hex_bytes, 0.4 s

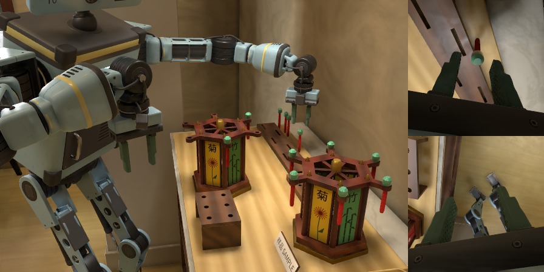R -162 418 809, 0 100 0, -84 0 -55, 52. L 342 547 1360, -1 100 0, 90 1 -43, 38. Base. Camera 683, -1 40 92, 100 3 0

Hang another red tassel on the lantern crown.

8008008008008008008747B482D963800800800A84800800800
